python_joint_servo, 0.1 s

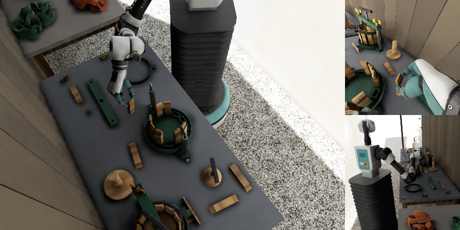R joints 15 36 120 25 -84 60, 513 -349 178, 25 34 -91, 81 -59 1, 13, tips 15 28 124, 15 65 125, 7 45 63, -10 43 56, -22 42 51. Torso joints 309. Base. Camera 1099 -182 1104, -48 1 -87, 4 100 -1
arm.servo_j([0.258, 0.625, 2.092, 0.437, -1.470, 1.046])
arm.gripper.move(0.013)
arm.move_thumb(0.015, 0.028, 0.124)
arm.move_index(0.015, 0.065, 0.125)
arm.move_middle(0.007, 0.045, 0.063)
arm.move_ring(-0.010, 0.043, 0.056)
arm.move_little(-0.022, 0.042, 0.051)
torso.move(0.309)
base.move(0.000, 0.000, 0.000)

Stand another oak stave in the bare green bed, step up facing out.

arm.servo_j([0.290, 0.473, 2.098, 0.412, -1.457, 0.979])
arm.gripper.move(0.000)
arm.move_thumb(0.016, 0.039, 0.121)
arm.move_index(0.017, 0.053, 0.122)
arm.move_little(-0.021, 0.041, 0.051)
